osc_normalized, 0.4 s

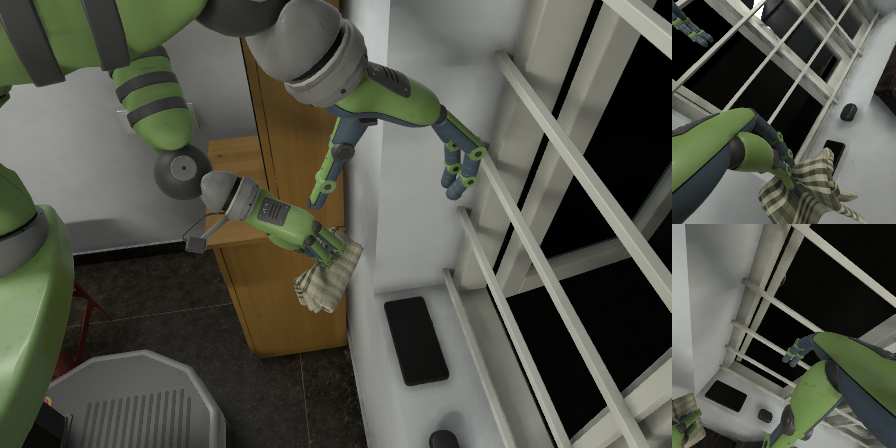R 695 -134 1280, 0 0 -100, 100 0 0, 118, tips 15 -28 141, 23 110 144, 6 110 144. L 638 -7 1014, 45 8 -89, -77 53 -34, 4, tips 12 -26 147, 22 -43 144, 6 -46 144. Camera 606 -461 1620, 8 65 -76, 99 -15 -3

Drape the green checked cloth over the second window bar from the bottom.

[0.000, 0.000, 0.000, 0.000, 0.000, 0.000, -1.00, 0.000, 0.000, 0.000, 0.000, 0.000, 0.000, 0.000, 0.000, 0.000, 0.219, -0.311, 0.174, -0.220, -0.315, 0.199, 1.00, 0.000, 0.000, 0.000, -0.001, 0.006, -0.003, 0.003, 0.008, 0.001]
